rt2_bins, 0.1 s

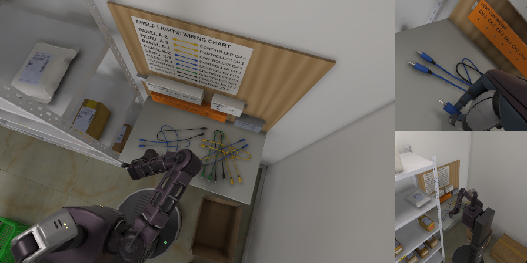R 392 -21 901, 0 0 -100, 100 -2 0, 1, tips 13 29 104, 13 48 106, 6 38 53, -9 35 48, -18 34 43. Base. Camera 250 -314 1977, 31 10 -94, 31 -95 1

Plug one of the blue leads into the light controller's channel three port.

0 130 131 122 128 128 107 255 128 128 128 128 128 128 128 128 128 128 128 128 128 128 128 128 128 128
